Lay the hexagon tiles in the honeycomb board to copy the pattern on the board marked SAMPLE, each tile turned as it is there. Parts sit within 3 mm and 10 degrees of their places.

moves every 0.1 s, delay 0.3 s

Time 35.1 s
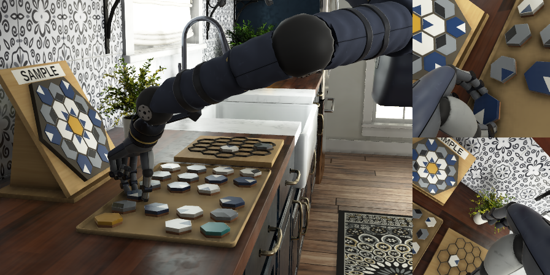C512 R525490588500600500404500528096t515488623i521606624m504606625r487607622l472604602e575454657 L466589525500600500560500420043t515483625i524425625m506425625r490460566l478461559e539511462

L504481505t501489498i499505499r500500497
L508480512500499500500i499507500m500507499r500500497l501499498
L515484523500498500500l500500498
L520489533500498500500r499500497l500500498e496490504
L524494540500498500500t500489499i500506499l500500498e492490508
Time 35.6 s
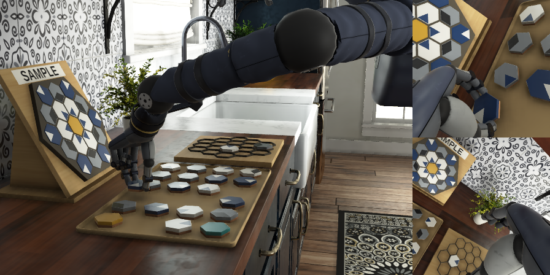C512 R525490588500600500404500528096t515488623i521606624m504606625r487607622l472604602e575454657 L467583527500600500561500420042t515481624i524425625m507425625r491460563l479461556e539509461

L527498543500498500500r500499497l500499498
L528500544500498500500
L527499544500498500500
L528500544500497500500t501488498m499505498r500499498l500499498
L528499544501497500500
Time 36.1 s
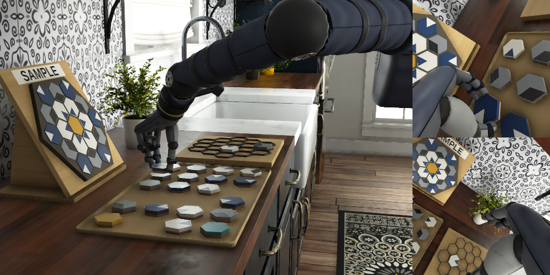C512 R525490588500600500404500528096t515488623i521606624m504606625r487607622l472604602e575454657 L479579546500600500564500423042t515482625i524426626m507426625r490459558l479460553e537505463

L527499544501497500500e484505527
L527500543m500505499r499499499e484505529
L527500544500498500500e484508533
L528500544500497499500e485509535
L528501544500497500500e486509538
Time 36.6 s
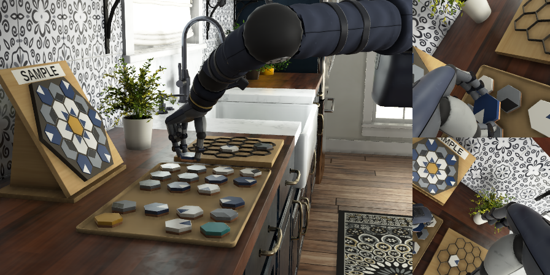C512 R525490588500600500404500528096t515488623i521606624m504606625r487607622l472604602e575454657 L494578570500600500567501426042t515482624i524426626m506426625r490458556l478459551e529507475

L527502543500498500500e488510542
L526503541500498500500e490509542
L523503536500498500500e493509539
L517504526500498500500e496507529
L510503516
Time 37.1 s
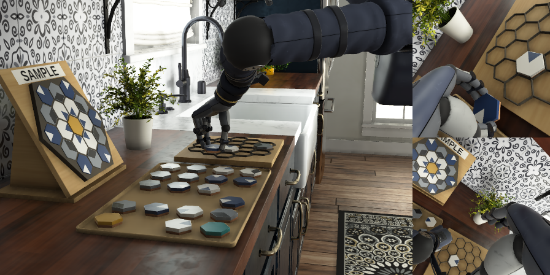C512 R525490588500600500404500528096t515488623i521606624m504606625r487607622l472604602e575453657 L509579596500600500571500429042t515482624i524426626m506425625r490457556l478458551e520512499

L505501507
hold
hold
L500500500
L500501501
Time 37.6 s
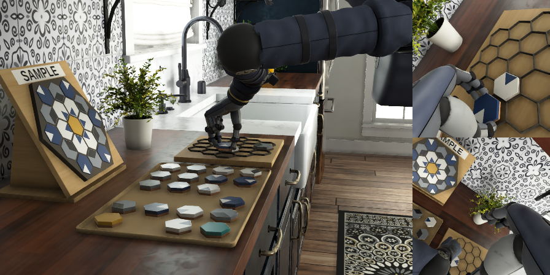C512 R525490588500600500404500528096t515488623i521606624m504606625r487607622l472604602e575454657 L515581604500600500572500431042t515482624i524426626m506425625r490457556l478458551e519515508

L499505501
L499510501
L500511500
L500509500t501491499i499504499m500504499
L500505500t500497500i500501500m500501500
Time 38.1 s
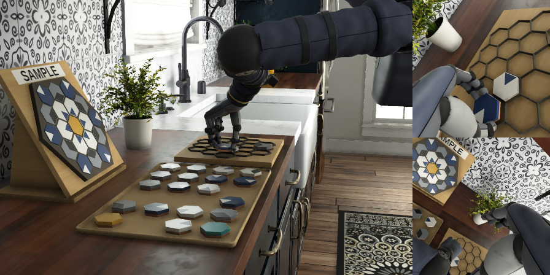C512 R525490588500600500404500528096t515488623i521606624m504606625r487607622l472604602e575454657 L514582604500600500572500430042t515482624i524426626m506425625r490457556l478458551e519515508

Lt500501500i500499500m500499500
Lt500502500i500498500m500498500
Lt500503500i500497500m500497500
Lt500504500i500496500m500496500
L500498500t500504500i500495500m500495500r500500503l500501504
L500493500r500501504l500501503
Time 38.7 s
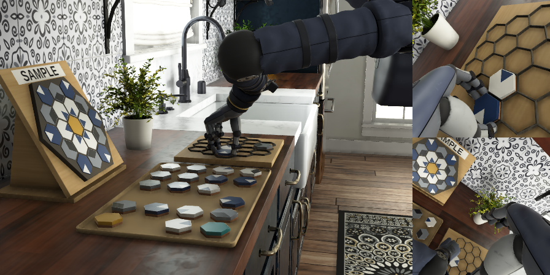C512 R525490588500600500404500528096t515488623i521606624m504606625r487607622l472604602e575454657 L514585604500600500572500430046t515484625i524424626m506423625r490457556l478458551e519518509

L499488499r500502507l501502506
L497484494500499500500r500501504l501501503
L493482487500497500500r500499503l500500503
L486485475500493500500r500500502l500500502e501486478
L480490464500491500500r500500502
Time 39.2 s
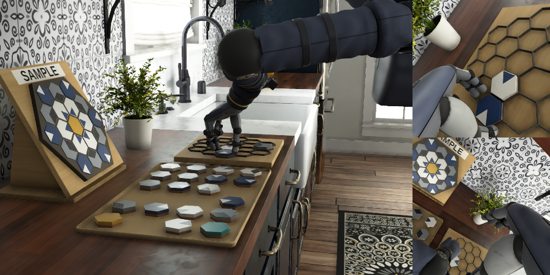C512 R525490588500600500404500528096t515488623i521606624m504606625r487607622l472604602e575454657 L514583604500600500572500431055t515488625i524418626m506418625r490459560l478460555e519516508

L476495456500489500500l501500501
L475498453500488500500r500500501l501500501
L474500452500488500500r500501501e513496461
L474500452499488500500e514494463
L473500452499488500500r500501501e515494466
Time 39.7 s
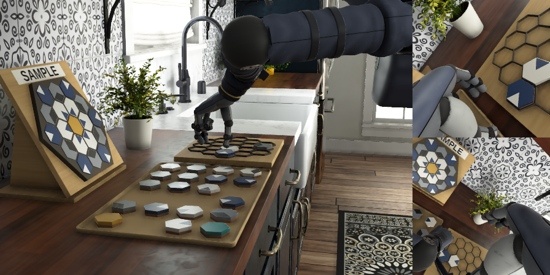C512 R525490588500600500404500528096t515488623i521606624m504606625r487607622l472604602e575454657 L504576586500600500582501443055t515488625i524418626m506418625r490459565l479461559e522511490

L474500452500488500500e516495469
L473500452500487500500
L474500452500487500500
L474500452500488500500
L474500453499488500500
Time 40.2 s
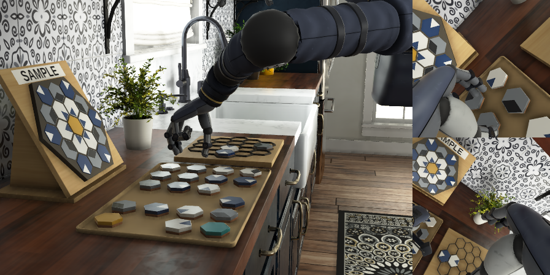C512 R525490588500600500404500528096t515488623i521606624m504606625r487607622l472604602e575454657 L492576563500600500592500460055t515488625i524418626m506418625r490460566l479461559e529509475

L474500453499488500500e514495482
L473500453500488500500e514495483
L473501452500488500500e512499487
L474504453500488500500e510499489
L476506455500488500500
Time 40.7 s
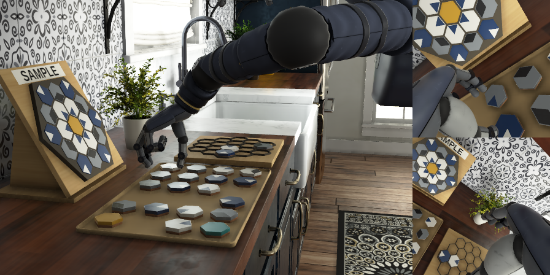C512 R525490588500600500404500528096t515488623i521606624m504606625r487607622l472604602e575454657 L476576534500600500599500485055t515488625i524418626m506418625r490460566l479461559e539507461

L478506460500489501500
L484506471499492501500
L490505482499496500500
L495502492500498500500
hold
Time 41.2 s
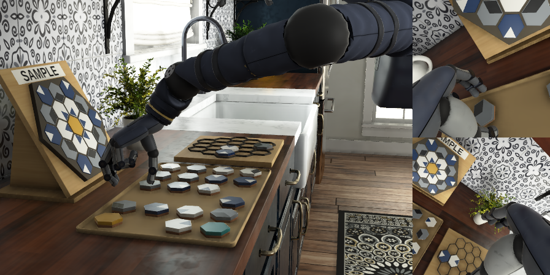C512 R525490588500600500404500528096t515488623i521606624m504606625r487607622l472604602e575454657 L463579511500600501600500506055t515488625i524418626m506418625r490460566l479461559e543508457

hold
hold
L502510500
L503520500499501500500
L502521500
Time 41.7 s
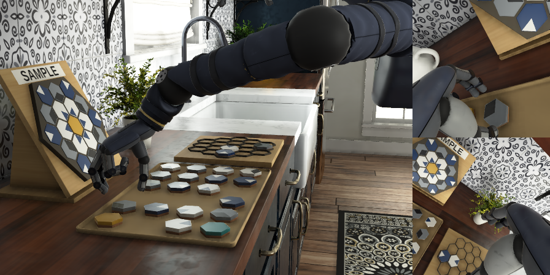C512 R525490588500600500404500528096t515488623i521606624m504606625r487607622l472604602e575454657 L461580507500600500600500509055t515488625i524418626m506418625r490460566l479461559e543508457

L500516500t500496500i500504500m500504500
L500509500t500495500i500505500m500505500
L500504501i500505500m500505500
Lt500496500i500506500m500505500
Lt500496500i500506500m500505500
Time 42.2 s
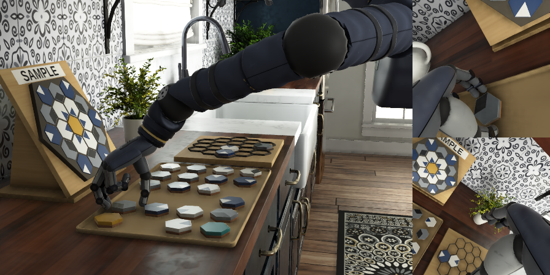C512 R525490588500600500404500528096t515488623i521606624m504606625r487607622l472604602e575454657 L462588507500600500600500508051t515486625i524420626m506420625r490460566l479461559e542511458

Lt500500499i500502500m500505500
L500499500t500496499i500501499m500501499
L501493500t501490499i499503499m500502499r500499498l500500498
L501486500t501486498i499505499m500504498r500500497
L503481504500502500500t501488498r500500497l501500497e502490497
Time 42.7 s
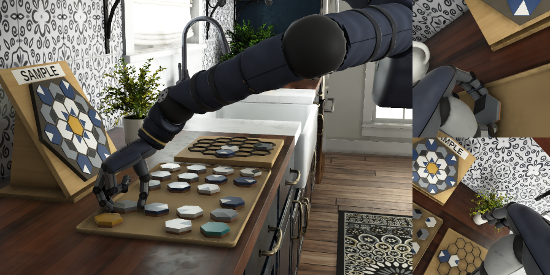C512 R525490588500600500404500528096t515488623i521606624m504606625r487607622l472604602e575454657 L462589507500600500600500508044t515484624i524426626m506426626r490460566l479461559e542511458

L506480509500505500500t501488498i500507499m500506498r500500497
L512483518500510500500m500506499r500500497l501499498
L517489526500514500500r500500497l500500498
L521494532500517500500
L523498534500519500500r500499497l500500498
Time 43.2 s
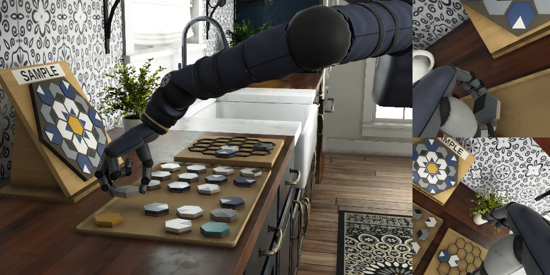C512 R525490588500600500404500528096t515488623i521606624m504606625r487607622l472604602e575454657 L464581510500600500600500503042t515482624i524426625m507425625r490460562l479461556e543508457

L523500535500519499500
L523500535501519499500
L523500535501519500500r500499498l500499498e494497506
L523500534500519500500
L523500535500519500500
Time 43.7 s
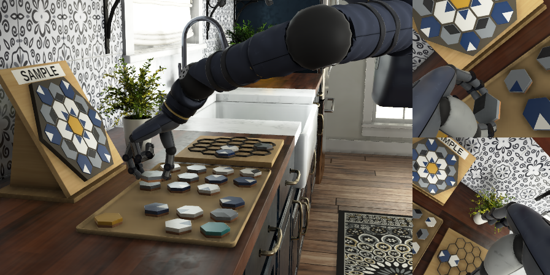C512 R525490588500600500404500528096t515488623i521606624m504606625r487607622l472604602e575454657 L476579530500600500594500466041t515482624i524426625m507425625r490459558l479460553e543508457

L523500535500519500500r499499499l500499499
L523499535501519500500
L523500534500519499500
L523500534500519499500e487499516
L523500535500519500500e486498518
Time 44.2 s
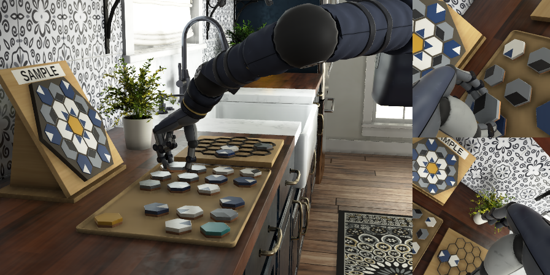C512 R525490588500600500404500528096t515488623i521606624m504606625r487607622l472604602e575454657 L489579548499600500576500436041t515482624i524426625m507425625r490458556l478458551e538508462

L523499535501519500500e486497519
L523499535501519500500e486499521
L523500534500519500500e486500522
L523500534500519500500e485497526
L522500534500518500500
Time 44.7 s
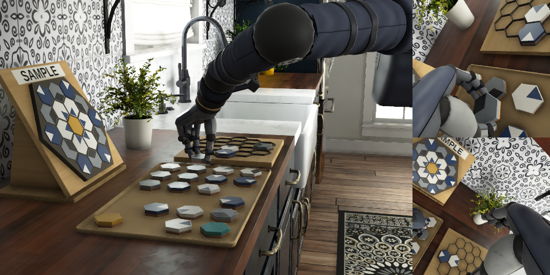C512 R525490588500600500404500528096t515488623i521606624m504606625r487607622l472604602e575454657 L500579565500600500552500415041t515482624i524426625m507425625r489458556l478458551e532507469

L522499535500518500500
L523500535500519499500
L523500535501519499500
L523501534501519500500
L523502534500519500500
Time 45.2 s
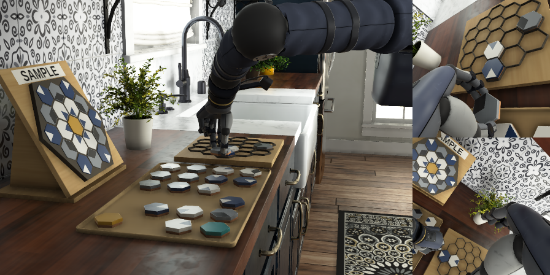C512 R525490588500600500404500528096t515488623i521606624m504606625r487607622l472604602e575454657 L512579584500600499519499402041t515482624i524426625m507425625r490458556l478458551e525506483

L522502533500518500500e492503536
L520504529500516500500
L514503521500511500500
L509502513501507500500
L504501505
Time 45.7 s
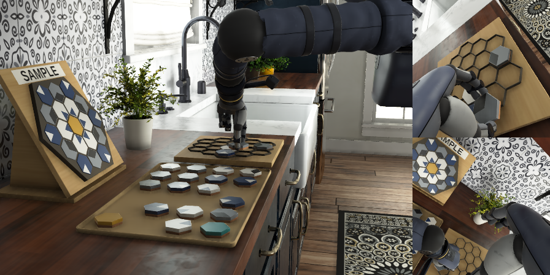C512 R525490588500600500404500528096t515488623i521606624m504606625r487607622l472604602e575454657 L524580602500600500484500401041t515482624i524426625m507425625r489458556l478458551e519508501

L501500501
hold
hold
L499505501
L498509501
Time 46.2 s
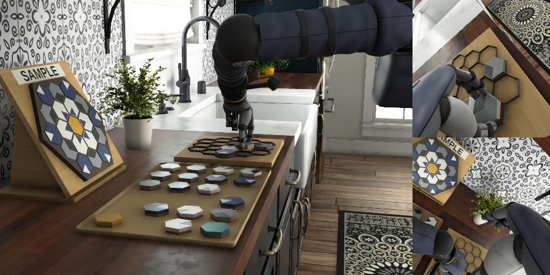C512 R525490588500600500404500528096t515488623i521606624m504606625r487607622l472604602e575454657 L527581607500600500476500403041t515482624i524426625m507425625r490458556l478458551e518511508

L498510500
L499508500t500492499i499505499m499505499r500499500
L500505500t500497500i500502500m500502500r500499500
L500502500t500501500i500499500m500499500r500501500
L500501500t500502500i500498500m500498500r500501500
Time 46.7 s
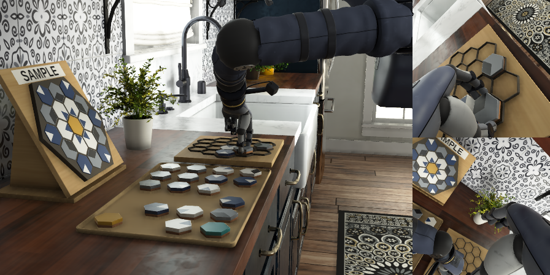C512 R525490588500600500404500528096t515488623i521606624m504606625r487607622l472604602e575454657 L526585608500600500476500403042t515482624i524426625m507425625r490458556l478458551e518513509

Lt500503500i500496500m500496500
Lt500504500i500496500m500496500
L500498500i500495500m500495500r500500503l500501504
L501493500r500501503l500501503
L500487499r500501507l501502505
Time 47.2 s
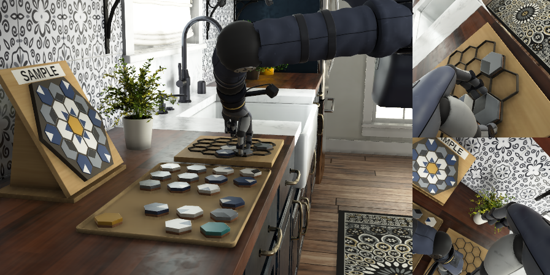C512 R525490588500600500404500528096t515488623i521606624m504606625r487607622l472604602e575454657 L526586608500600500476500403048t515485624i524422625m507422625r490458556l478458551e519514509

L498483494l500500503
L496482487500499500500l500499503e501488485
L492486475499498500500r500500502l500500502e503489474
L488490464500498500500r500500502e506491464
L485495456500497500500e510496457
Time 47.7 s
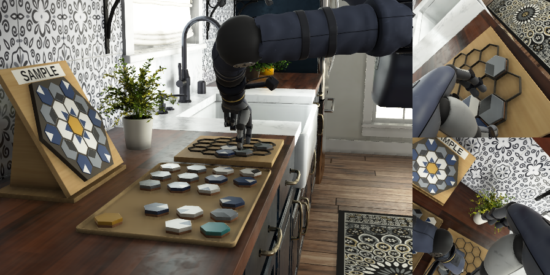C512 R525490588500600500404500528096t515488623i521606624m504606625r487607622l472604602e575454657 L526579605500600500476500403055t515488624i524418625m507418625r490459563l478459557e519510505

L484498453500497499500r500500501l501500501e513499456
L484501452500497499500e515499459
L484501453499497500500l501500501e518501458
L483501453499497500500l500501501e519502463
L484504453500497500500e521502464
